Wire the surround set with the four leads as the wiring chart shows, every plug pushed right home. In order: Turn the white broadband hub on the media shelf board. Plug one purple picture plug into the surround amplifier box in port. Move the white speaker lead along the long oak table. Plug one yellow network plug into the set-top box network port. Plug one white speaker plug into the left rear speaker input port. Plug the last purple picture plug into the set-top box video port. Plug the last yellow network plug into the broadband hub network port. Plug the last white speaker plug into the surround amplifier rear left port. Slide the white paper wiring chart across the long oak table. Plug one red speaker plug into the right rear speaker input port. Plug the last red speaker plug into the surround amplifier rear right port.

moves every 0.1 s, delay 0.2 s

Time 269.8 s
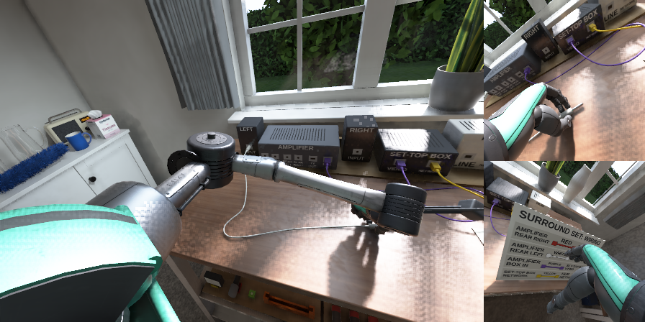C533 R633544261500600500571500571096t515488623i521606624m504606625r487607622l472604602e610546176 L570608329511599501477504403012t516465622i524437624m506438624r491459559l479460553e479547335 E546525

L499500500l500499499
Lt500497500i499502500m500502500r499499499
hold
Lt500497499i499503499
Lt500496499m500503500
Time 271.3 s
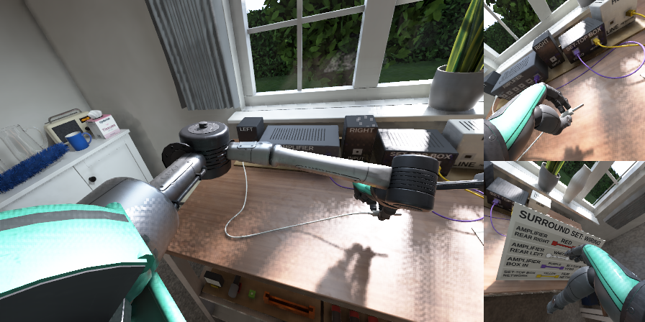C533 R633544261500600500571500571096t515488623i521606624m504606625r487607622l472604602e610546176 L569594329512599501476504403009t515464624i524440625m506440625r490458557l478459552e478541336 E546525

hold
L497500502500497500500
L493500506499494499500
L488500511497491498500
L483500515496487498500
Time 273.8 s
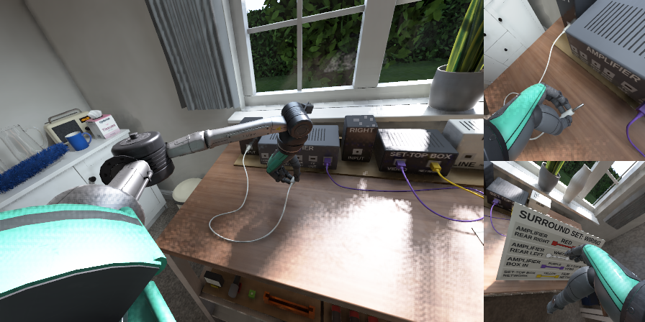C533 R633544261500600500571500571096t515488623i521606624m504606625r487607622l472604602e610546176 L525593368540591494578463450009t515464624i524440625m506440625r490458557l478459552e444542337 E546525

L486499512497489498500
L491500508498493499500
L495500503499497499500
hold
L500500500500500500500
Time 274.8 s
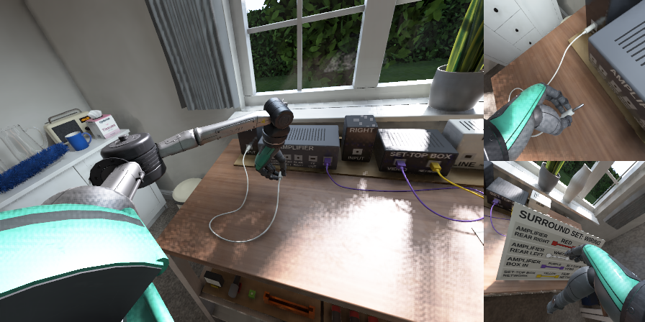C533 R633544261500600500571500571096t515488623i521606624m504606625r487607622l472604602e610546176 L519593374544590497584458467009t515464624i524440625m506440625r490458557l478459552e441541336 E546525

L508503522
L509504525501501500500
L509504525
L507503521
L505502516501500499500
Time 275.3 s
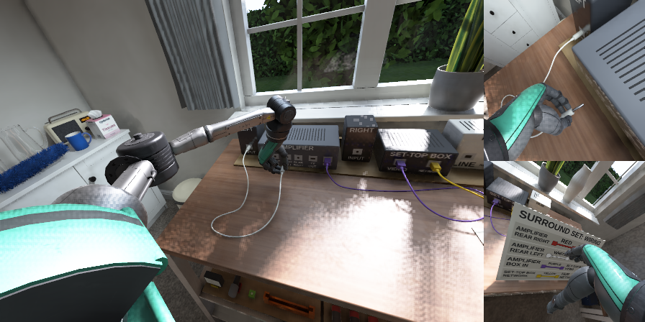C533 R633544261500600500571500571096t515488623i521606624m504606625r487607622l472604602e610546176 L523595386543590496584458466009t515464624i524440625m506440625r490458557l478459552e449543337 E546525

L504501510
L502500505
Lt502493498i499502499m500504498
hold
hold
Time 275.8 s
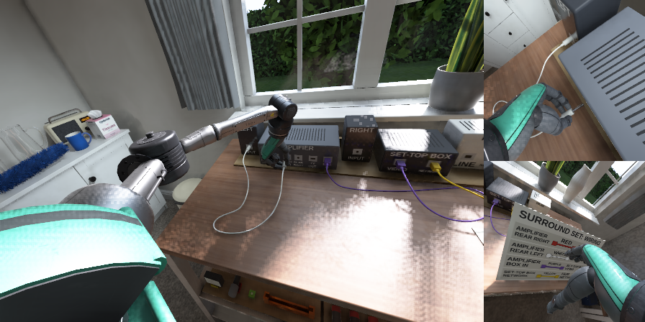C533 R633544261500600500571500571096t515488623i521606624m504606625r487607622l472604602e610546176 L525596391544590497584458466009t516464624i524440625m506440625r490458557l478459552e453543338 E546525

L500500500
hold
L500500501501504500500
L500500502503507499500
L500500503504508499500
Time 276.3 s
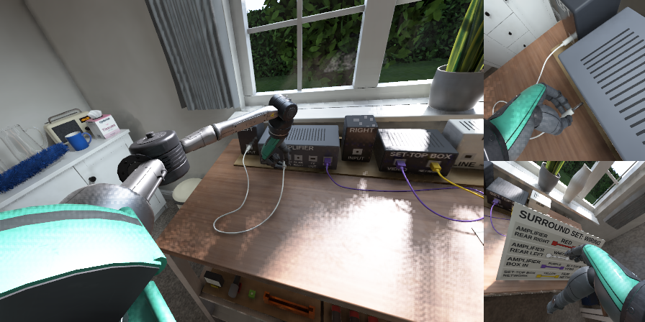C533 R633544261500600500571500571096t515488623i521606624m504606625r487607622l472604602e610546176 L525596391544590497584458465009t517464624i523439625m506440625r490458557l478459552e453543338 E546525

L500499503504507499500t499493498i500504499
L501499502502505499500
hold
hold
hold
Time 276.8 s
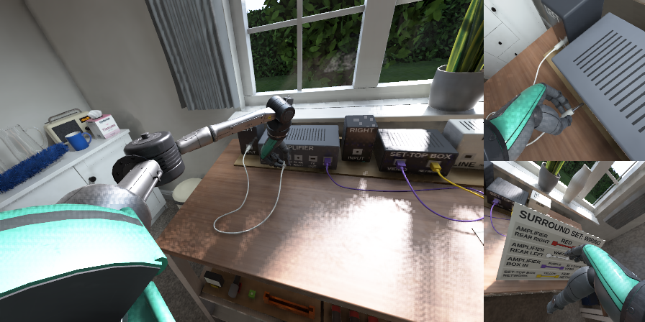C533 R633544261500600500571500571096t515488623i521606624m504606625r487607622l472604602e610546176 L525596392545589496578459453009t516464624i524440625m506440625r490458557l478459552e451543338 E546525

L500499500498496500500
L500499500497494501500
L500499500498495501500
hold
hold
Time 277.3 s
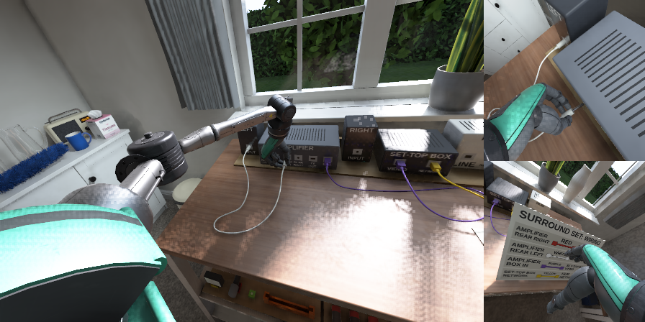C533 R633544261500600500571500571096t515488623i521606624m504606625r487607622l472604602e610546176 L525596392545589496581458459009t516464624i524440625m506440625r490458557l478459552e452543338 E546525

L500500501
L500500502
L501500503
L501500504
L501500504
L501499503
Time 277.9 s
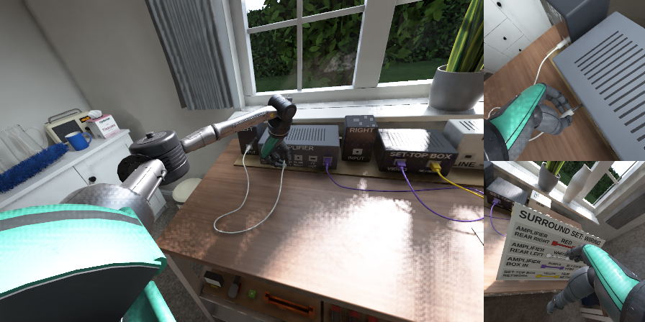C533 R633544261500600500571500571096t515488623i521606624m504606625r487607622l472604602e610546176 L526596393545589497581458460009t516464624i524440625m506440625r490458557l478459552e453543338 E546525

hold
hold
hold
L500500501
L501500503
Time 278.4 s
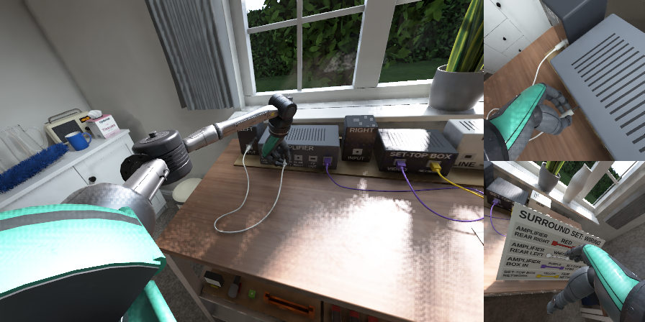C533 R633544261500600500571500571096t515488623i521606624m504606625r487607622l472604602e610546176 L526596395544589497581458460009t516464624i524440625m506440625r490458557l478459552e455543338 E546525

L502500504
L501499503t501492498i499502500m500503499
L501499502
hold
hold
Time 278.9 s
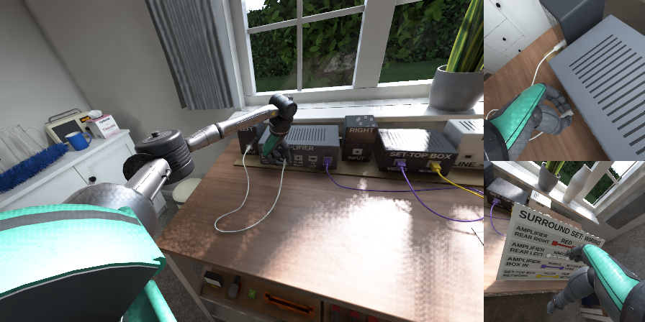C533 R633544261500600500571500571096t515488623i521606624m504606625r487607622l472604602e610546176 L526596396544590496581458460009t515464624i523439625m506440625r490458557l478459552e456543338 E546525

hold
L500500501t501495498
L500501501t501497499i500502499m500502499r500500501l500500501
Lt501498499r500500502l501501502
L501501500t501498500i500501500m500501500r500500503l501501503
L501502500t501498500r500501503
Lt501499500r500501503l500501502
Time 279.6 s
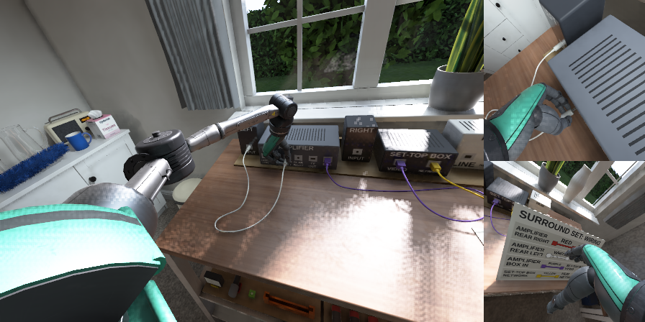C533 R633544261500600500571500571096t515488623i521606624m504606625r487607622l472604602e610546176 L527596396544590497581458460010t515465624i523439625m506440625r490458559l479459553e456543338 E546525

Lm499500500l500501502
Lr500500502
hold
Lm501500500l501500501
Lt501495498i500502499m501501499r500500501
L502501503t502482494i499507498m500507497r501500500
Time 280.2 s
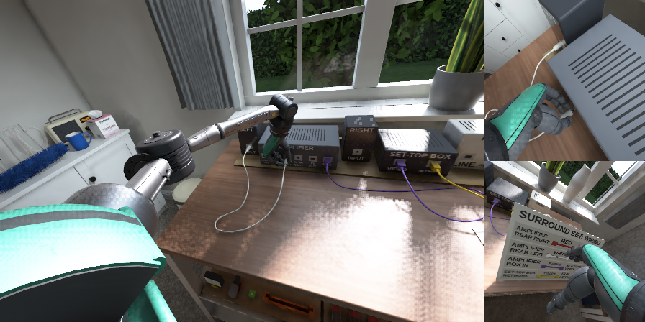C533 R633544261500600500571500571096t515488623i521606624m504606625r487607622l472604602e610546176 L527596396545589497581458460011t515466624i523439626m506440625r490459563l478461557e456543338 E546525

L503501506t504470487i498514495m499513494r500500498l500499498
L504501509t506463480i497519492m499517491r500500497
L505501511l500500498
L505501513t508463480i498519492m498517491r500500497l500499498
L506502512t507465481m497518491l500499498
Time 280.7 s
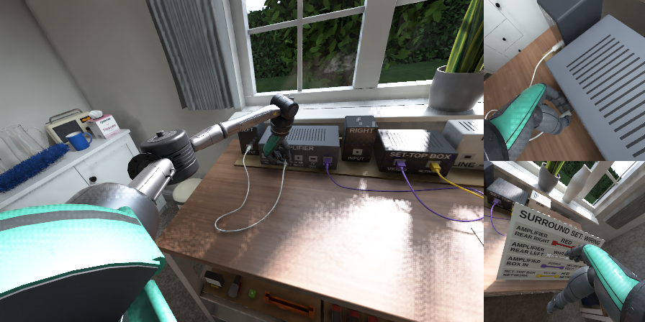C533 R633543261500600500571500570096t515488623i521606624m504606625r487607622l472604602e610546177 L528596399544590496581458460006t513462623i523441625m508441624r490459561l479460555e460544339 E546525

Li497519492r500499497l500499498
hold
L503503506t511464481i496514493r500499498l500499498
hold
L503503505t511467483i497513494m505515492r500499499
L501502503t510474489i498509496m505512495r499499499l500500499
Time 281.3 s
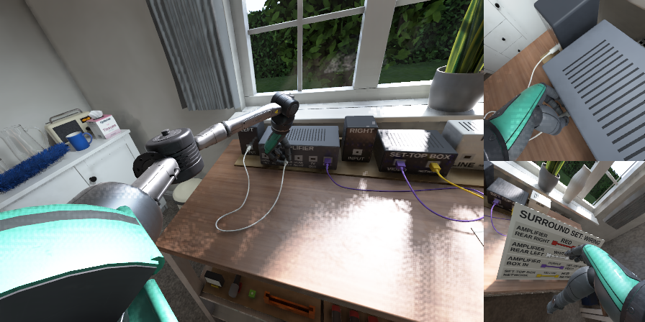C533 R633544261500600500571500570096t515488623i521606624m504606625r487607622l472604602e610546177 L529596400544590497582458460004t508463623i524445624m500442624r490458557l478458552e461543339 E546525

L500502501t509482494i498505498m504509497
L499501499t507489497i499502499m501506498
L498501497t507492498i499501500m501505498
L498502495t506494499i499500500m501503499
L498502494t505496499i499500500r500500501l501500501
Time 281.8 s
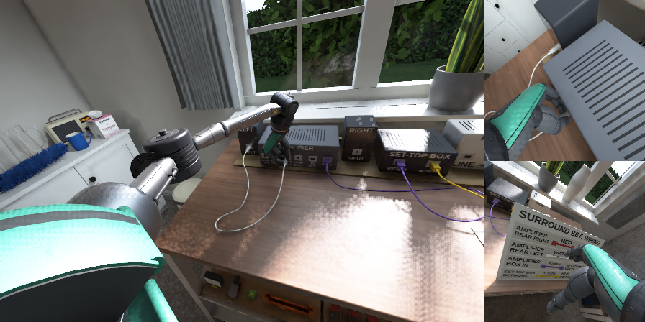C533 R633544261500600500571500571096t515488623i521606624m504606625r487607622l472604602e610546176 L528596399545589497581458460006t510463623i524443624m505441625r489457556l478458550e459543338 E546525

L497502493t503497499i499500500m500502499r500500502l501501502
L498502492t501497500m500501500r500501503l501501503
L499502493t499498499i500502499m499500500r500501503l501501503
L499501494r500501503
L499501496t498498499i500502500r500501503l501501502
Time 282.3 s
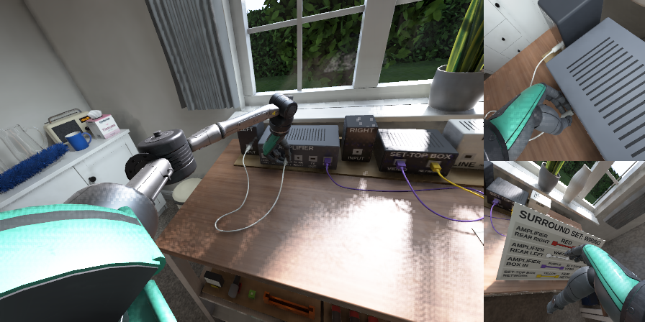C533 R633544261500600500571500571096t515488623i521606624m504606625r487607622l472604602e610546176 L527596397545589497581458459009t516465624i524440625m506441625r490458558l478459552e457543338 E546525

Lt498498500l500501502
Li499502500m501500500r500500502l500501502
Lt499498500
Lt499499499i500501499r500500501
Lt500499500i500501500m499500500r500500499
Lt500501500i500499500l500500499
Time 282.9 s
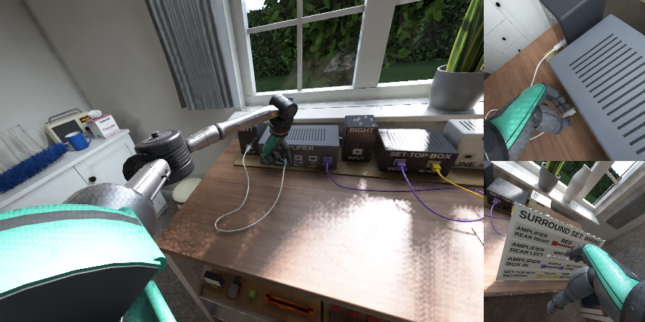C533 R633544261500600500571500571096t515488623i521606624m504606625r487607622l472604602e610546176 L527596396545589497581458460011t515466624i524439626m507440625r490459563l478461557e456543338 E546525

L500500499t500501500i500499500m499499500
Lt500502500i500499500m500498500
Lt500501500i500499500m500499500
Lt500502500i500498500m500498500
Lt500503500i500496500m500498500r500500501
Li500498500r500500502l501500502
L500500500m501499500
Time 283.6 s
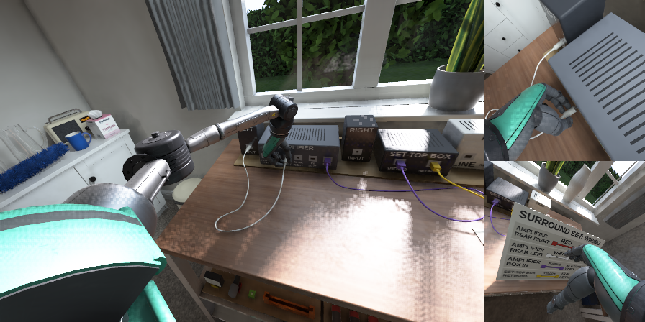C533 R633544261500600500571500571096t515488623i521606624m504606625r487607622l472604602e610546176 L527597395544589497581458460016t515468625i524436626m506437625r490459562l478461556e456543338 E546525

Lr500500502
Lr500500502l500500502
Li499501500
L500500499
Lr500501501
hold
